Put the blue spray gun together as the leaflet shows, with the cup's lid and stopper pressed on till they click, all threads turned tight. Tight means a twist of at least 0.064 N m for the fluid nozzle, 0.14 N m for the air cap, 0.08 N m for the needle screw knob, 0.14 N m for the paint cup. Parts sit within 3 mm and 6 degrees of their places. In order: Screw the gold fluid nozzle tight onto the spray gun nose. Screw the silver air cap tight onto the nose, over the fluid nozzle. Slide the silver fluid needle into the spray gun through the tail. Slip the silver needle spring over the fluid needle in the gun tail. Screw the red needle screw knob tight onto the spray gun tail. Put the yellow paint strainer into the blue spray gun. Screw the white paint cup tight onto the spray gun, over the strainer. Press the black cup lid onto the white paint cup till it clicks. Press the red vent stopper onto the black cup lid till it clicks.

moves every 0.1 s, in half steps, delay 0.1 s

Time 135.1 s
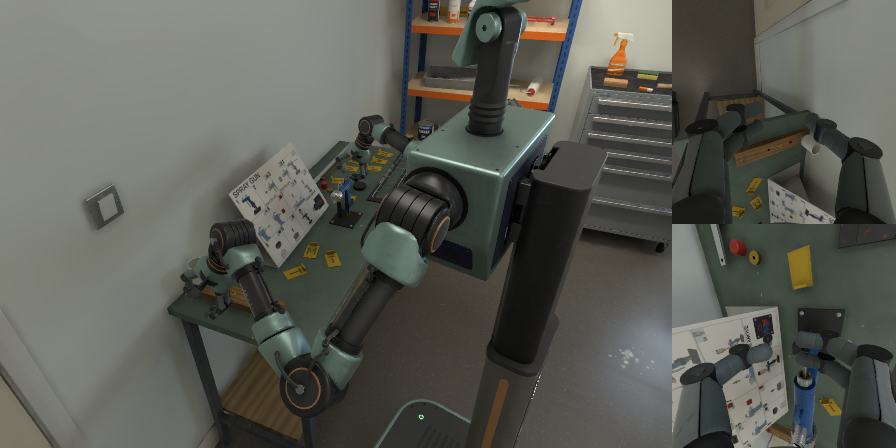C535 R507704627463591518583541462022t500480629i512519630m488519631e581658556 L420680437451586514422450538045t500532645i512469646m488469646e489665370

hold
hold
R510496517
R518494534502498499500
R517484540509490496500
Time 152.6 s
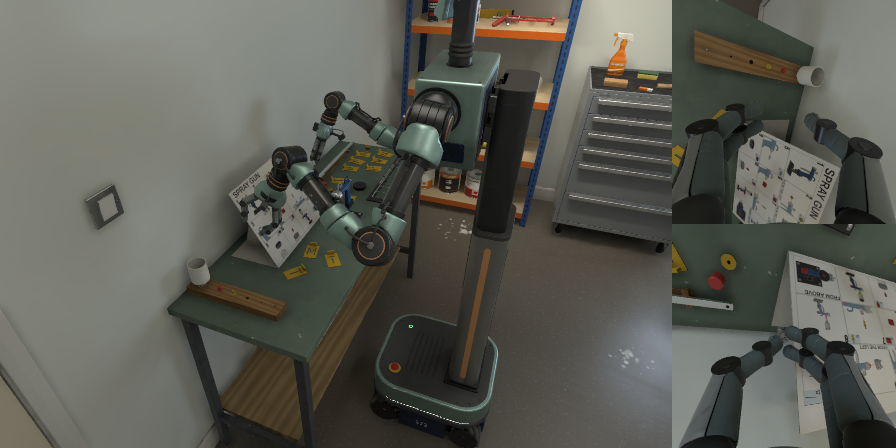C535 R477696653464592488490483402000t500490645i512509647m488506646e565674629 L440680516449586503416450521045t500532645i512469646m488469646e522665465

B503492500
hold
hold
hold
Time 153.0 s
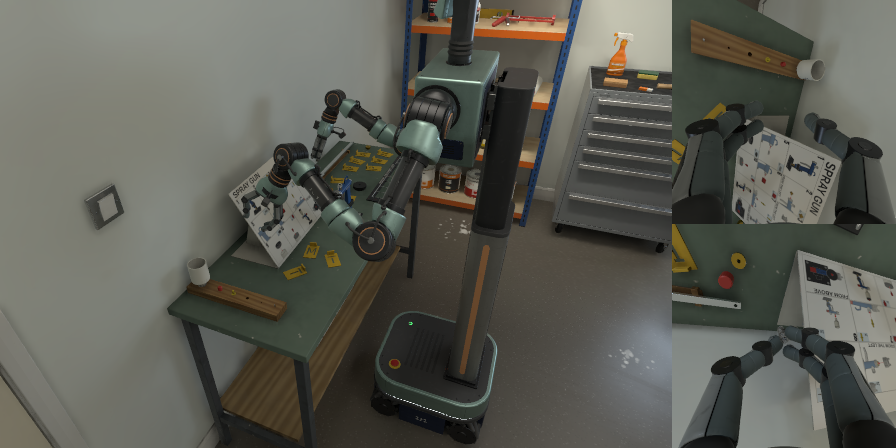C535 R477696656464592488490483402000t500490645i512509647m488506646e565674634 L440680519449586504416450521045t500532645i512469646m488469646e522665469

hold
hold
hold
hold
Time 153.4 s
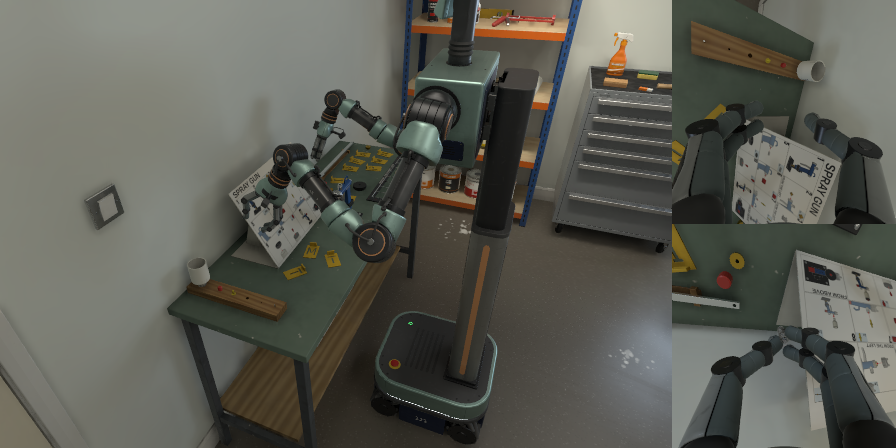C535 R477696655464592488490483402000t500490645i512509647m488506646e565674634 L440680519449586504416450521045t500532645i512469646m488469646e522665469

hold
R515514489487510499500
R530530480474522499500
R548538475466538495500
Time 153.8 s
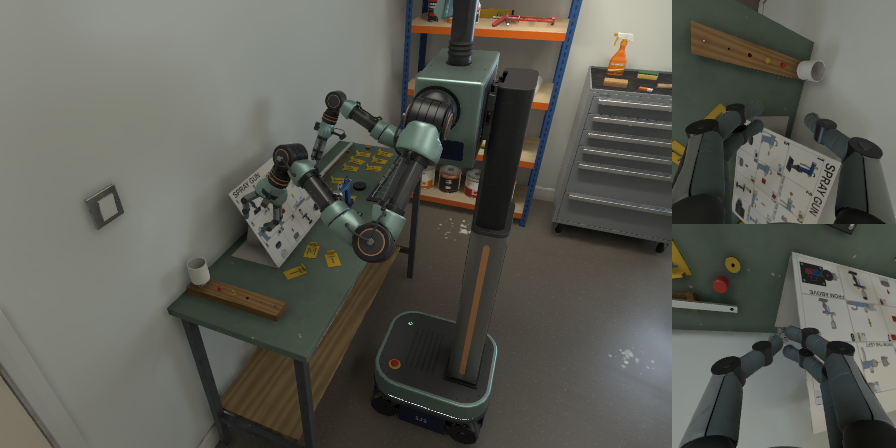C535 R479698654464592484486478404000t500490645i512509647m488506646e566674634 L440680519449586504416450521045t500532645i512469646m488469646e522665469

R558530475465550493500
R561522482469560491500
R560514491471564491500
R550506498471564491500
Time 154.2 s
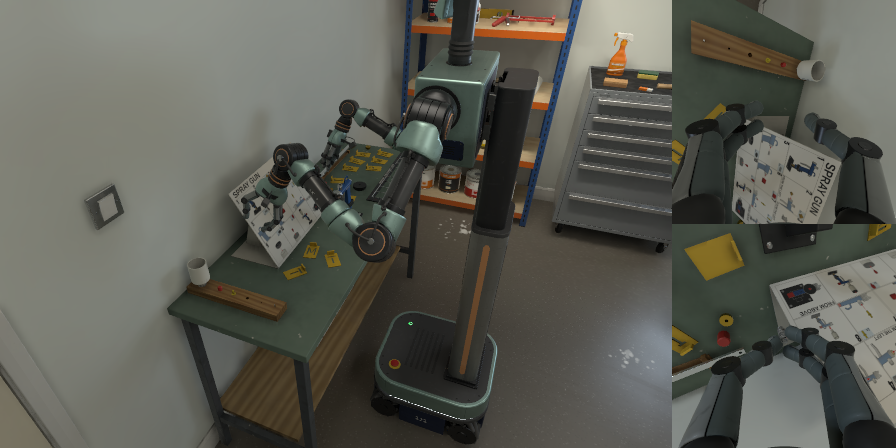C535 R490704649460589477451459423000t500490645i512509647m488506646e580680634 L440680519449586504416450521045t500532645i512469646m488469646e522665469

R546508501466564490500
R540516498456556487500
R541526488448544486500
R544530478438534483500
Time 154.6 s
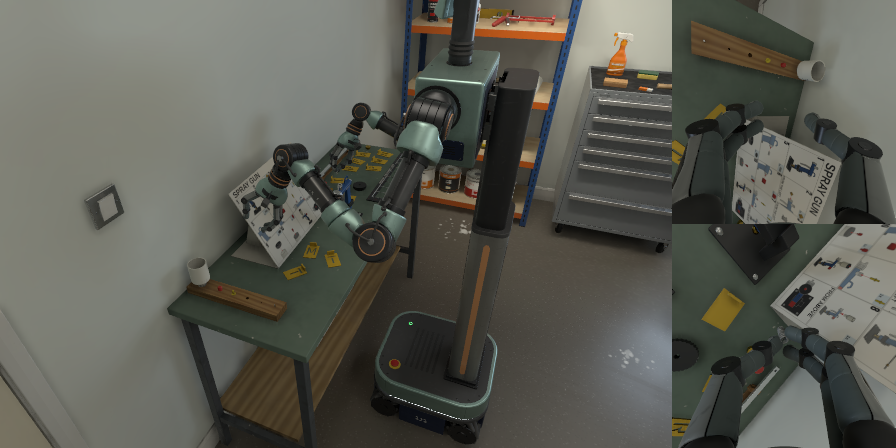C535 R499707648457585471423448463000t500490645i512509647m488506646e593683637 L440680519449586504416450521045t500532645i512469646m488469646e522665469

R547528473435526483500
R550522474433520482500
R551514475431518483500
R547502483432520485500
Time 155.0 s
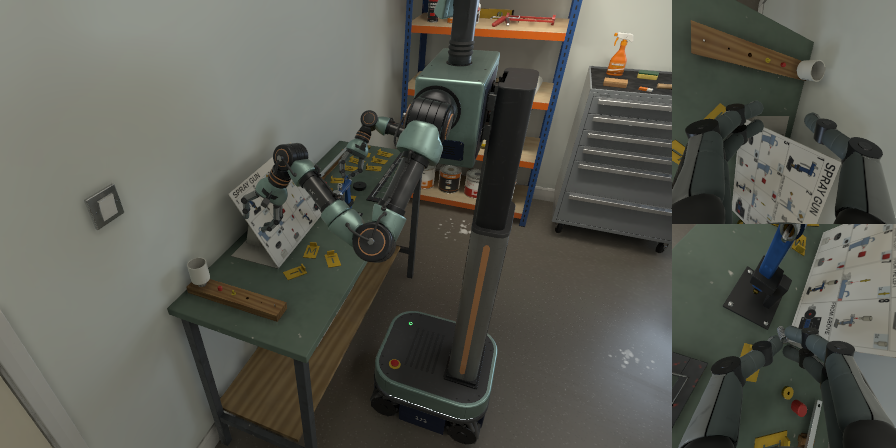C535 R508712642459570442413451503000t500490645i512509647m488506646e605681646 L440680519449586504416450521045t500532645i512469646m488469646e522665469

R543492488432520485500
R541484495432522485500
R537478500434524484500
R524478495443522487500
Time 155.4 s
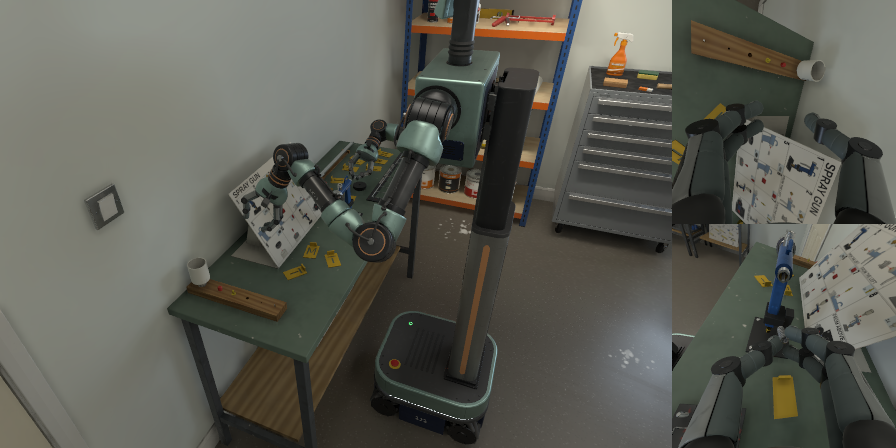C535 R517710640454541421412471537000t500490645i512509647m488506646e615677652 L440680519449586504416450521045t500532645i512469646m488469646e522665469

R511480485454518491500
R498486470473510497500
R490494463
R491498474
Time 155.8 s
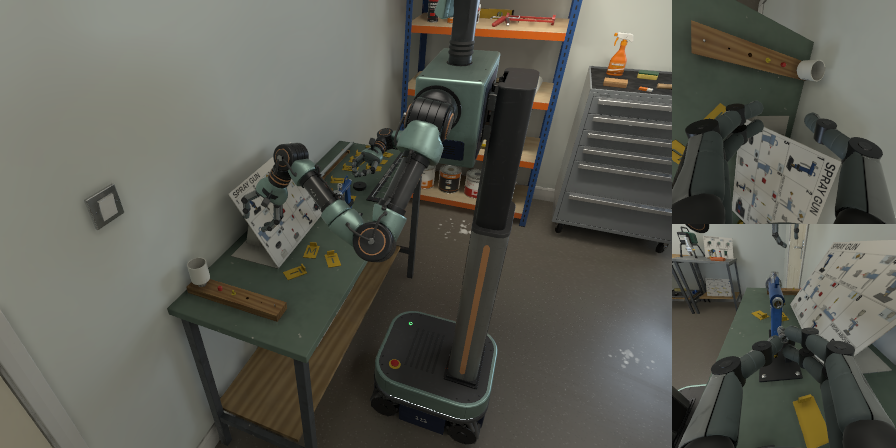C535 R518706636447521418415488552000t500490645i512509647m488506646e619677651 L440679519449586504416450521045t500532645i512469646m488469646e522665469

R497498490500500500500
hold
hold
hold
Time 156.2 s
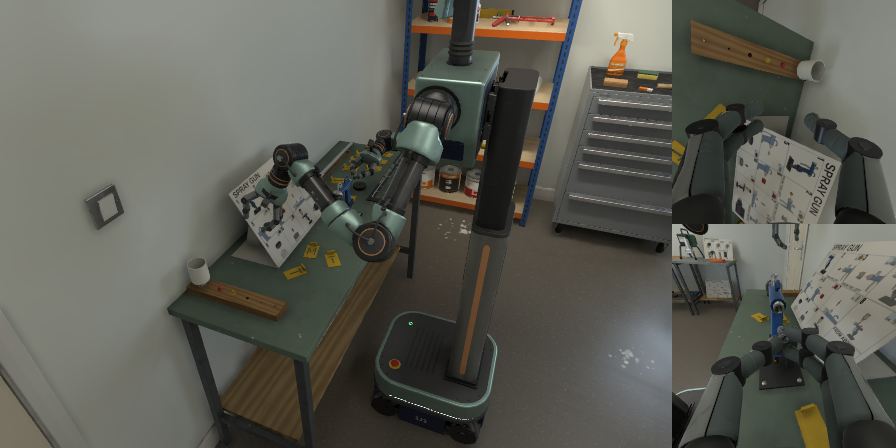C535 R517706633447521418415488552000t500490645i512509647m488506646e619678648 L440680519449586504416450521045t500532645i512469646m488469646e522665469

hold
hold
R502500499
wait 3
R496496488496504501500
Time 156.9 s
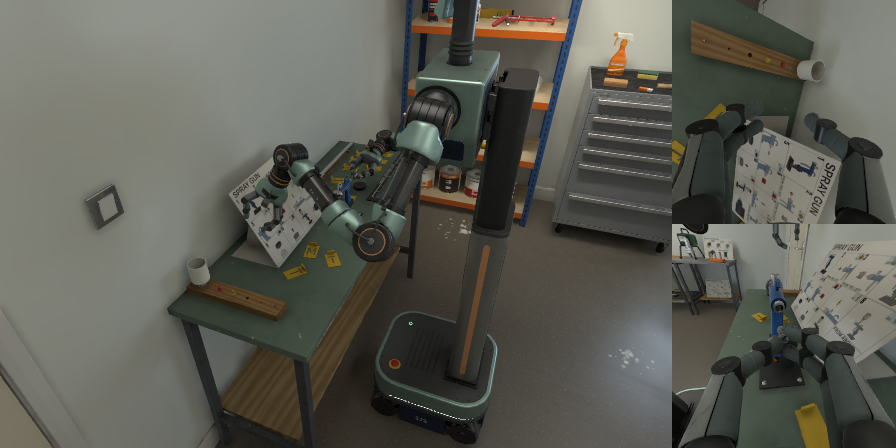C535 R517707633447521418415488552000t500490645i512509647m488506646e619678648 L440680519449586504416450521045t500532645i512469646m488469646e522665469

R491494474494510502500
R488492467494510502500
R489492468495508504500
R491496474
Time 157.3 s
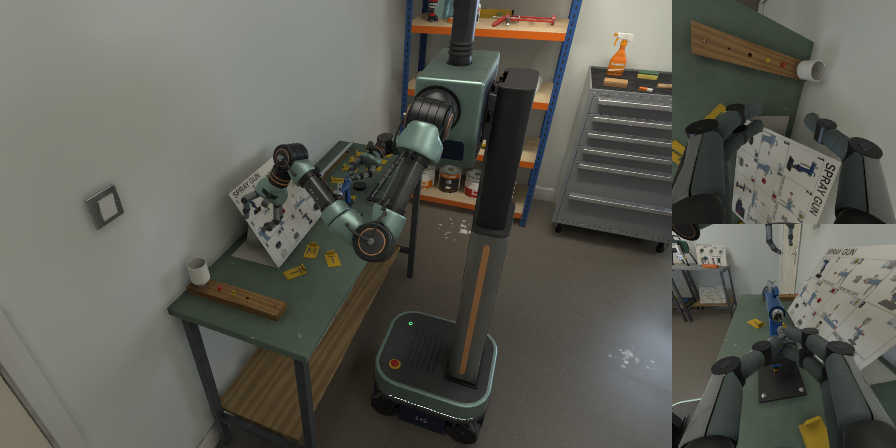C535 R515706629442518420418489557000t500490645i512509647m488506646e620680644 L440680519449586504416450521045t500532645i512469646m488469646e522665469

R494498482
R495498486
R495500486
R497500485
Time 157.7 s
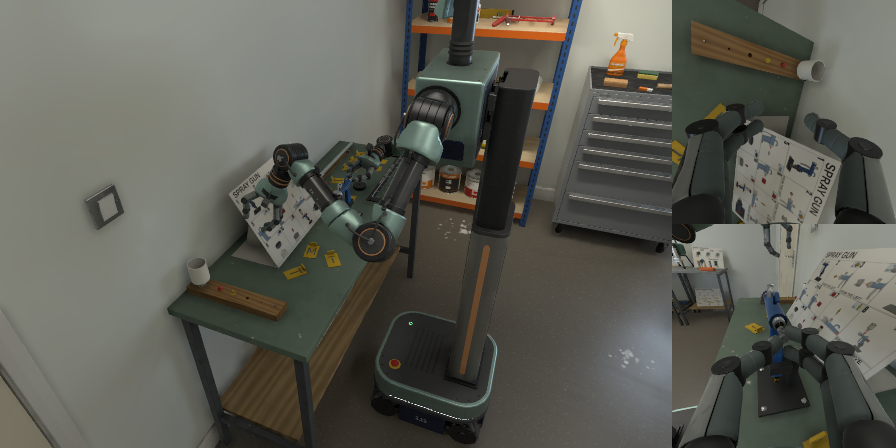C535 R513705625441517421419489558000t500490645i512509647m488506646e619681640 L440680519449586504416450521045t500532645i512469646m488469646e522665469

R497498485
R497498485
R495498486
R499498491
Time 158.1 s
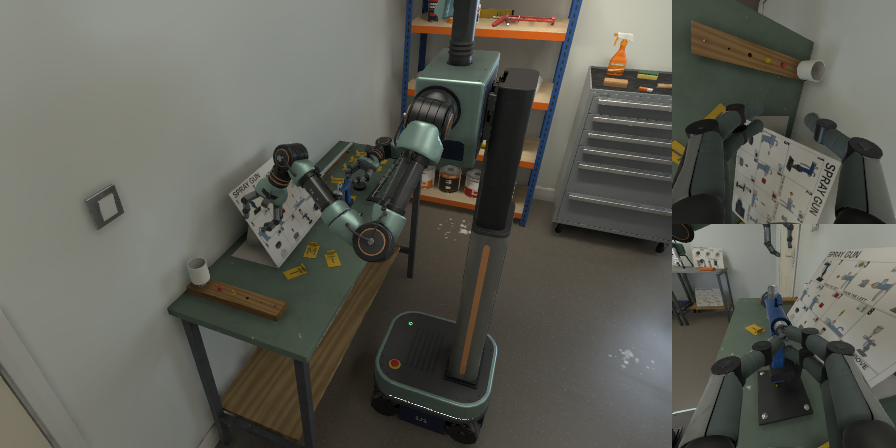C535 R512706622441517421419489558000t500490645i512509647m488506646e618682637 L440680519449586504416450521045t500532645i512469646m488469646e522665469

hold
Rt500502499i500493497
hold
Ri500495498
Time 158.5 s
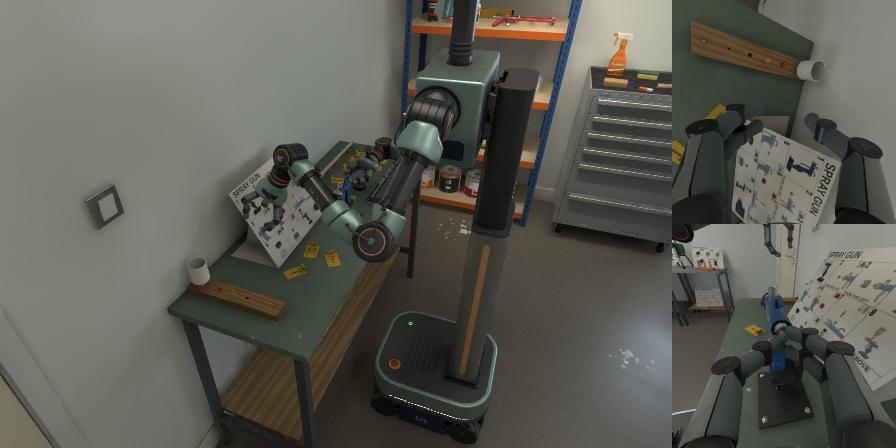C535 R511705621441517421419489558000t500490645i512509647m488506646e618682636 L440680519449586504416450521045t500532645i512469646m488469646e522665469

R502498499499500498500t500501500i500499500
Rt500499500i500501500m500501500
R502498499499500498500t500498500i500503500m500503500
Rt500497500i500504500m500504500
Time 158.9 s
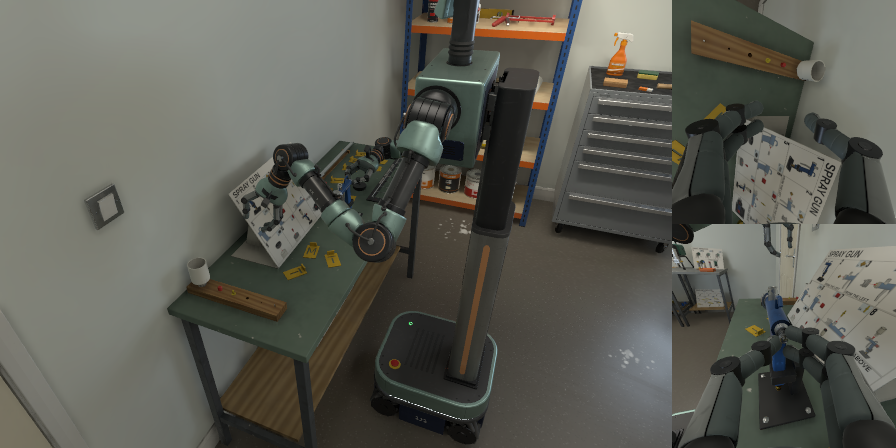C535 R511705621441517421419490558002t500489646i512510647m488506646e618682636 L440680519449586504416450521045t500532645i512469646m488469646e522665469

Rt500496500i500505500m500505500
R504498505t500496500i500505500m500507501
R511498522501500502500
R518500539504500502500t500497500i500503500m500506501
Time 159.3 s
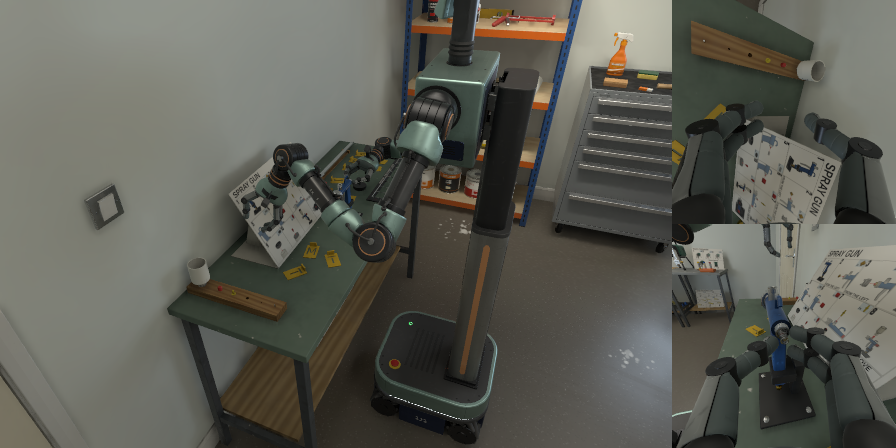C535 R512705621441517421419491558012t500485646i512515647m488512646e618682636 L440680519449586504416450521045t500532645i512469646m488469646e522665469

R517506547512496503500t500489500i500510500m500512501
R510516547524492502500t500487500i500512500m500514501
R495528538542488504500m500511500
R481536529558484505500
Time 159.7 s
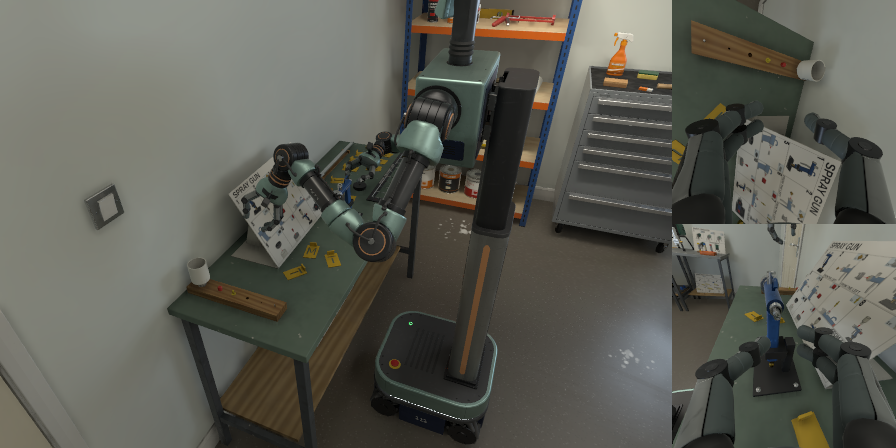C535 R514708631444526421417482553033t500474646i512524647m488524647e619680644 L440679519449586504416450521045t500532645i512469646m488469646e522665469

R470536527567482503500
R465532533571482503500
R463526541573484501500
R464516549571486503500
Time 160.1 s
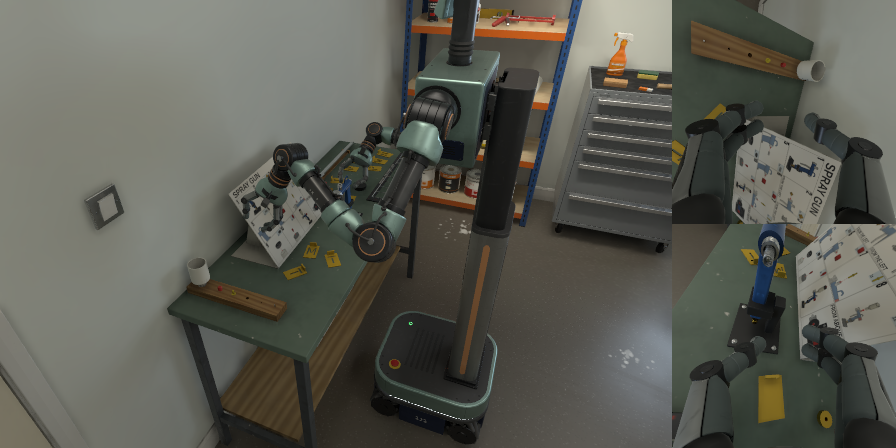C535 R508717638453560435412460527040t500471646i512528647m488528647e610681645 L440680519449586504416450521045t500532645i512469646m488469646e522665469

R464504556571488503500
R465494560571486503500
R466488559568478502500
R468488555563468499500
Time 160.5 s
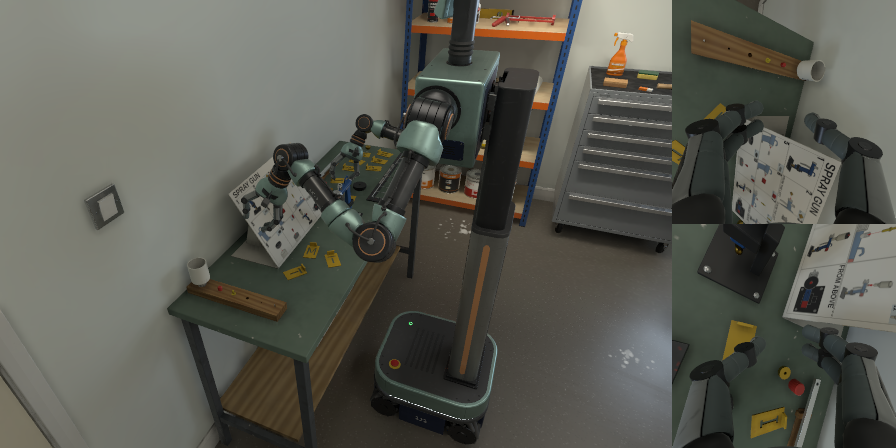C535 R500718650456584468412453495040t500471646i512528647m488528647e600682640 L440680519449586504416450521045t500532645i512469646m488469646e522665469

R468498548552456494500
R466508545542446487500
R461510548532440479500
R457506553528438474500
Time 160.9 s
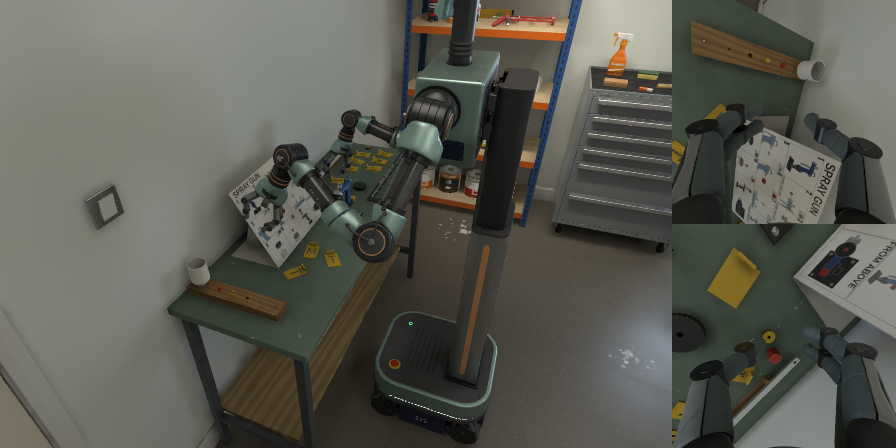C535 R493719661470594487419467451040t500471646i512528647m488528647e585681637 L440680519449586504416450521045t500532645i512469646m488469646e522665469

R458496561526440471500
R462490560525446470500
R472500550518460474500
R485520531513476483500
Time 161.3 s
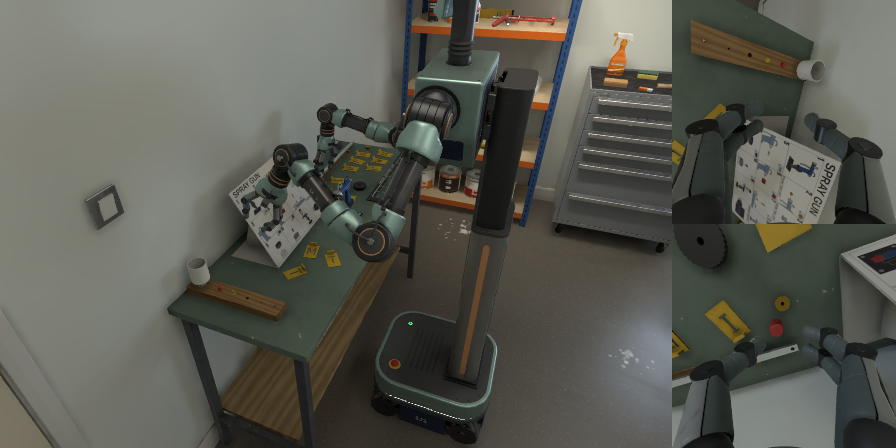C535 R485719674494600496443494418040t500471646i512528647m488528647e562670642 L440680519449586504416450521045t500532645i512469646m488469646e522665469

R496536515507488493500
R499540506
R503526500
hold
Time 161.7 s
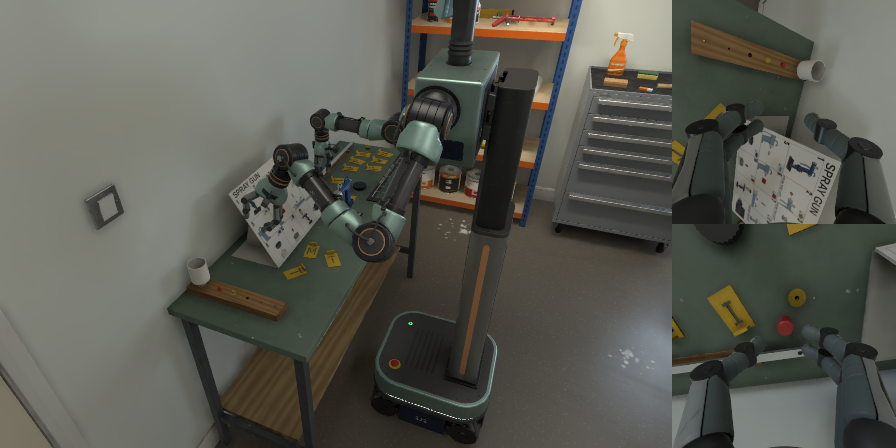C535 R483726677500600500449500414040t500471646i512528647m488528647e556664644 L440680519449586504416450521045t500532645i512469646m488469646e522665469

R503500500
hold
R503502500
R502518499
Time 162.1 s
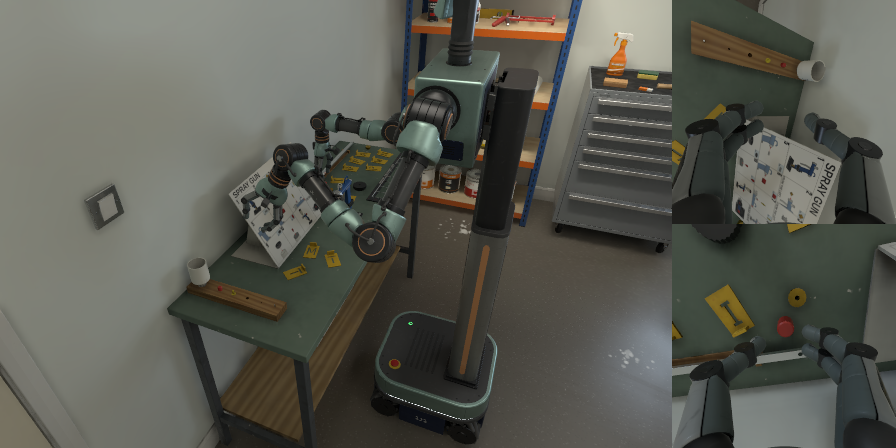C535 R483726677500600500449500414040t500471646i512528647m488528647e556665643 L440680519449586504416450521045t500532645i512469646m488469646e522665469

R500536497
R500544497
R500540500
R503534500
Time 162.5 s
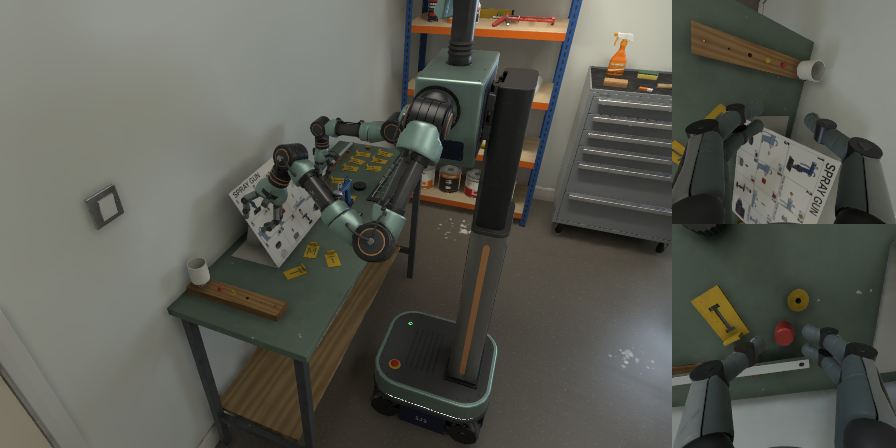C535 R483734677500600500449500414040t500471646i512528647m488528647e555664643 L440680519449586504416450521045t500532645i512469646m488469646e522665469

R503526500
R503512500
hold
hold
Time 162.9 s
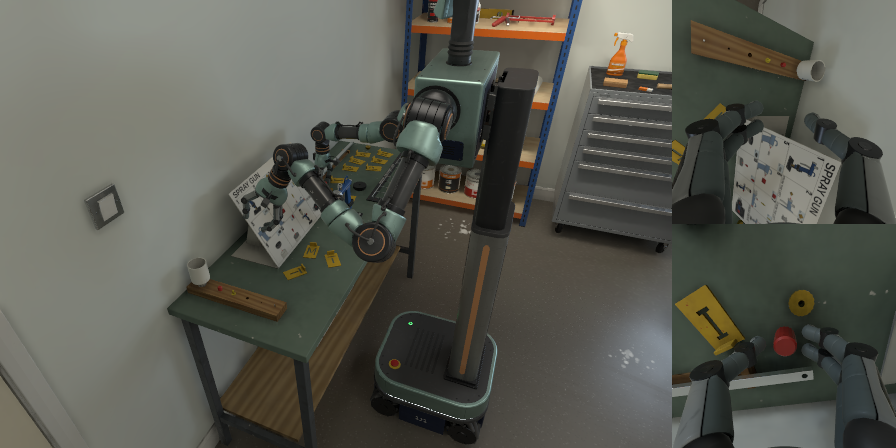C535 R483739677500600500449500414040t500471646i512528647m488528647e554663644 L440680519449586504416450521045t500532645i512469646m488469646e522665469

Rt500505500i500495500m500496500
Rt500512500i500487500m500488500
Rt500512500i500487500m500488500
Rt500506500i500498499m500495500
Rt500505499i500495499m500496499
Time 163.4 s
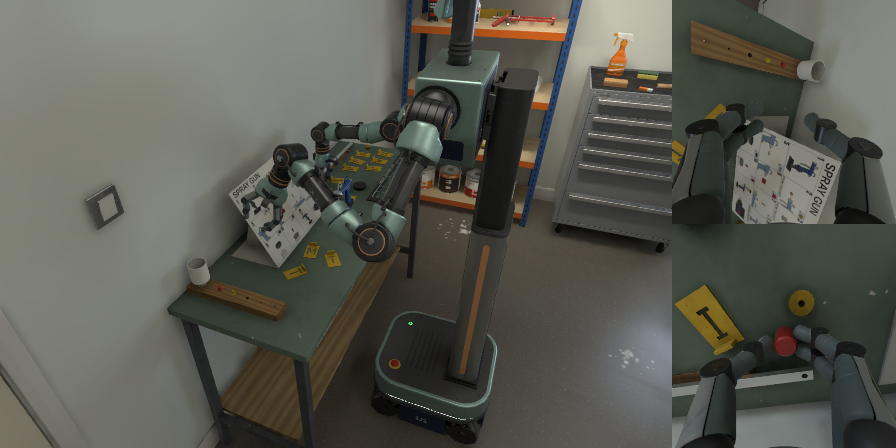C535 R483739677500600500449500414020t500481646i512518647m488518647e554663644 L440680519449586504416450521045t500532645i512469646m488469646e522665469

Rt500508497i500493498m500494498
Rt500511496i500490497m500491497
Rt500510496
Rt500511496i500492497m500491497
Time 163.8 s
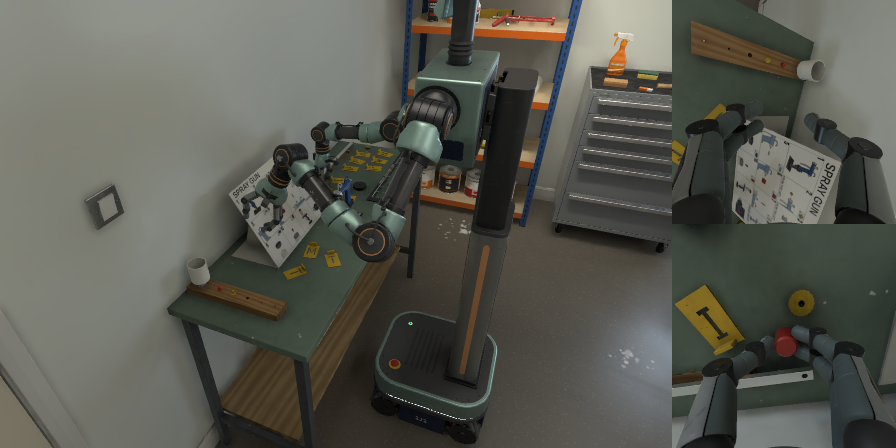C535 R483739677500600500449500414017t500483645i512516647m488518647e554663644 L440680519449586504416450521045t500532645i512469646m488469646e522665469

hold
hold
R502480499
R502460499
R504450495500498500500
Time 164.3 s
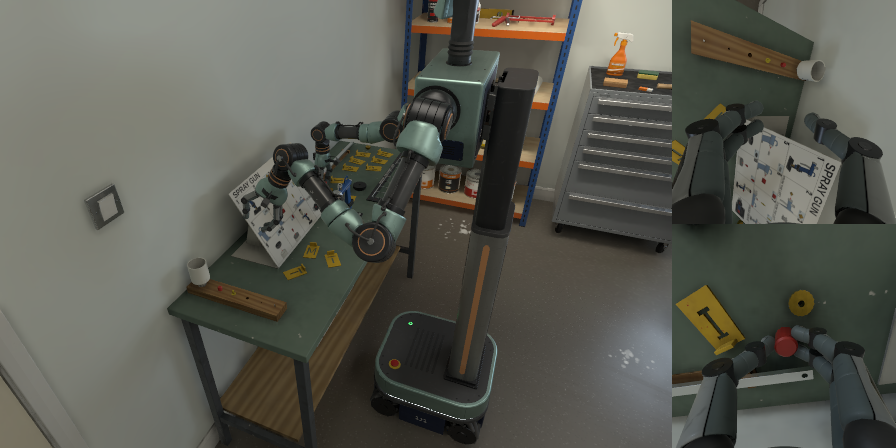C535 R483738677500600500449500414017t500483645i512516646m488517646e554663644 L440680519449586504416450521045t500532645i512469646m488469646e522665469

R509454491500496503500
R518468477495488511500
R530482466491478519500
R539490459494468529500
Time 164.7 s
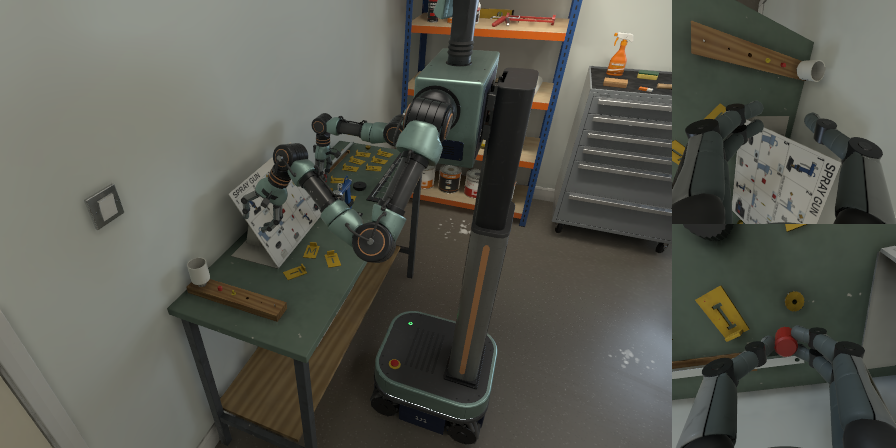C535 R484729674497600499452497412017t500483645i512516646m488517646e559668642 L440680519449586504416450521045t500532645i512469646m488469646e522665469

R545490460497464540500
R543480464499462550500
R536468469500458554500
R531466468494456554500
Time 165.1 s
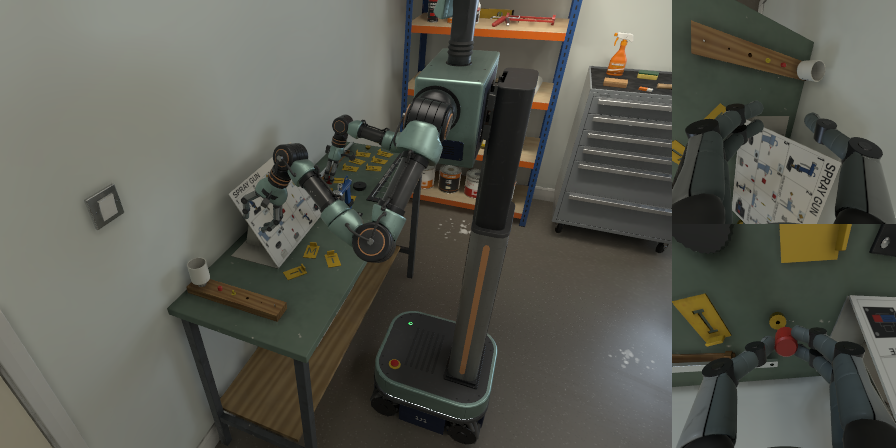C535 R492726666471595493478486403017t500483645i512516646m488517646e581680638 L440680519449586504416450521045t500532645i512469646m488469646e522665469

R531474465485452548500
R535488460471450536500
R543498457460448524500
R550498456454450521500
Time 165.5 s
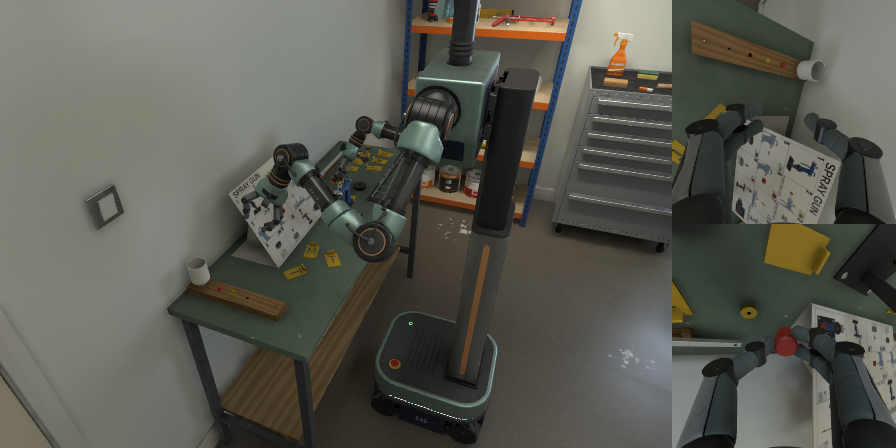C535 R498721657447579470518475405017t500483645i512516646m488517646e601681644 L440679519449586504416450521045t500532645i512469646m488469646e522665469

R553488457449454522500
R555472460446460527500
R551456465445464533500
R550444474448470540500
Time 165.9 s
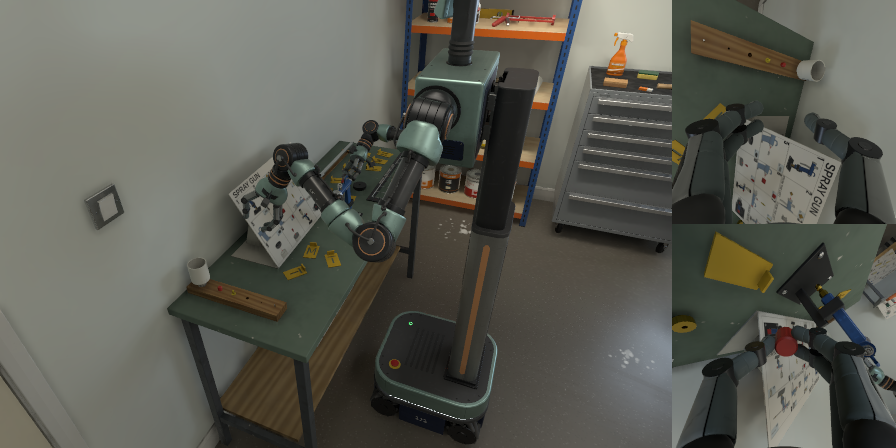C535 R508718647453553430552452429017t500483645i512516646m488517646e606678652 L440680519449586504416450521045t500532645i512469646m488469646e522665469

R542438477450476546500
R533444474457484543500
R518454467466490535500
R502472459480494520500
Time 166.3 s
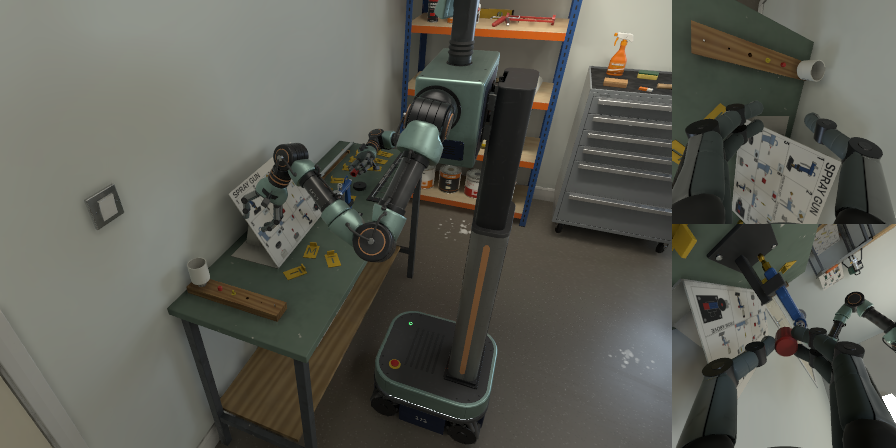C535 R517706642457512410577453457017t500483645i512516646m488517646e607678654 L440680519449586504416450521045t500532645i512469646m488469646e522665469

R491490460
R492496471
hold
hold
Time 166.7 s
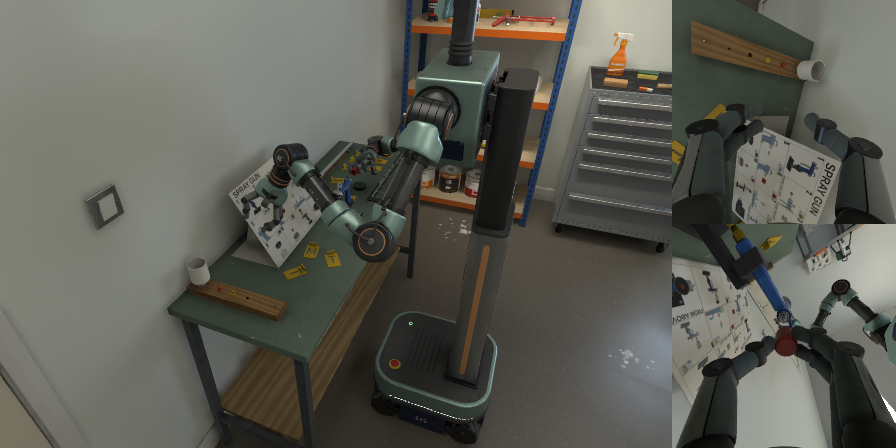C535 R516702634459500409582456463017t500483645i512516646m488517646e606680649 L440680519449586504416450521045t500532645i512469646m488469646e522665469

hold
hold
R497506490
R492514479501500502500
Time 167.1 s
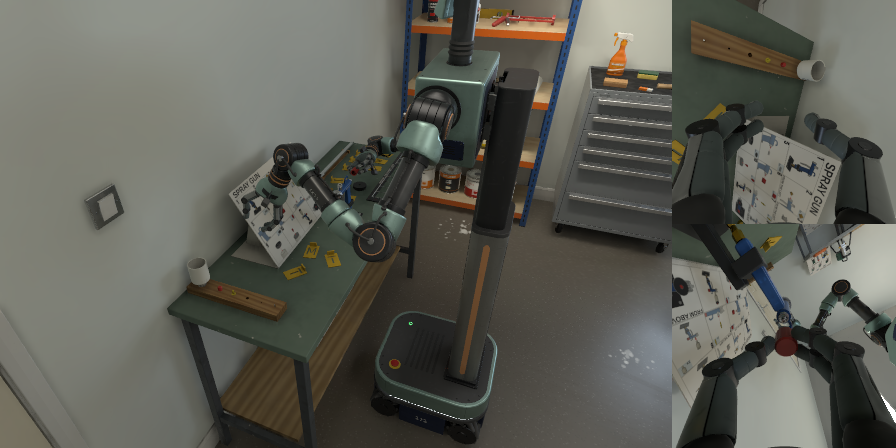C535 R516702634459500409582456463017t500483645i512516646m488517646e606680649 L440680519449586504416450521045t500532645i512469646m488469646e522665469

R490514473
R490510473
R492504479
R494500482
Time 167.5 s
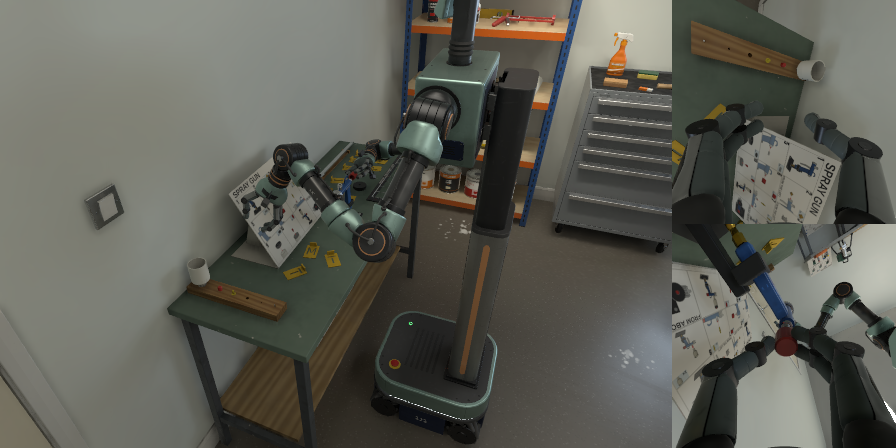C535 R514705629459500409582457463017t500483645i512516646m488517646e604681645 L440680519449586504416450521045t500532645i512469646m488469646e522665469

R497498485
R498498487
R496498488
R495498486
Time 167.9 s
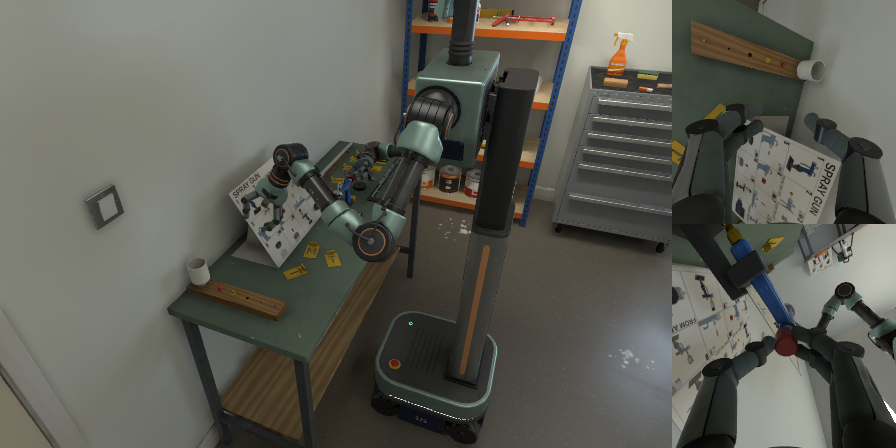C535 R512705626459500409582457463017t500483645i512516646m488517646e603682643 L440680519449586504416450521045t500532645i512469646m488469646e522665469

R495498486
R498498487
R499498491
R501498494
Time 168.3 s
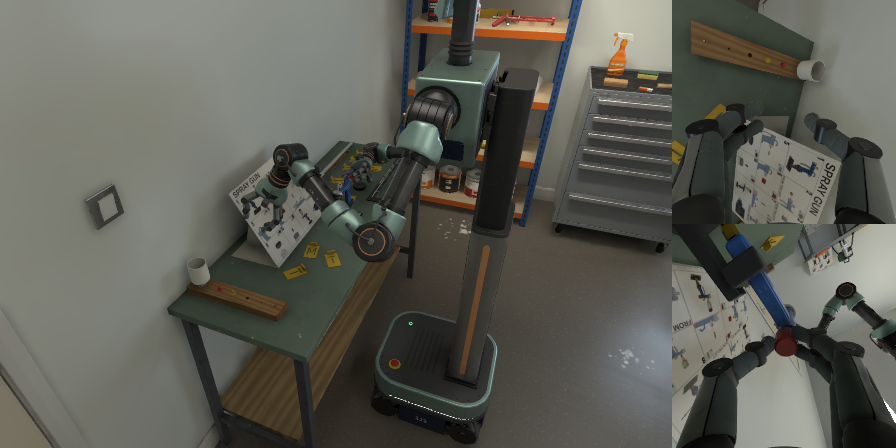C535 R511705624459500409582456463017t500483645i512516646m488517646e602682641 L440680519449586504416450521045t500532645i512469646m488469646e522665469

hold
hold
R502498499
R504498502
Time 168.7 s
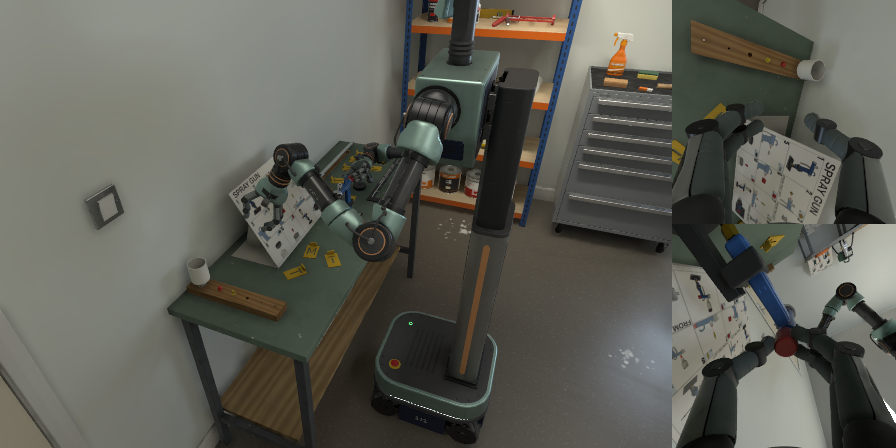C535 R511705624459500409582456463017t500483645i512516646m488517646e602682641 L440679519449586504416450521045t500532645i512469646m488469646e522665469

R504498502
hold
hold
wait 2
R508498511
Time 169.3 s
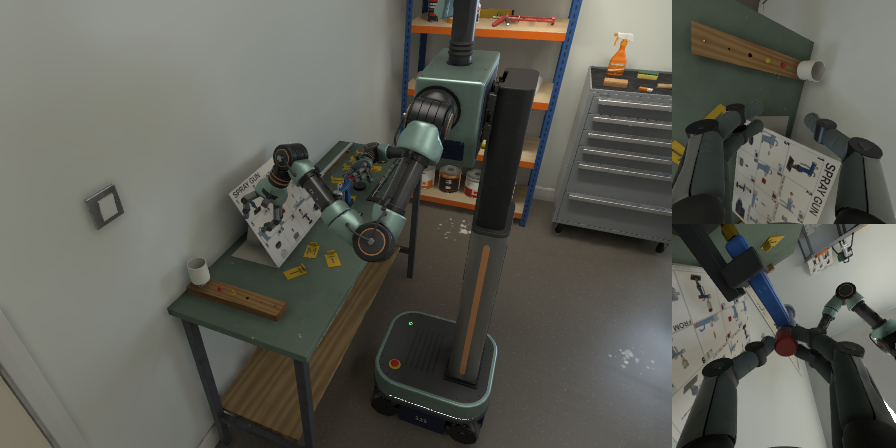C535 R511705624459500409582456463017t500483645i512516646m488517646e602682641 L440680519449586504416450521045t500532645i512469646m488469646e522665469

R512498523
R514498529
R513494528
R508488524
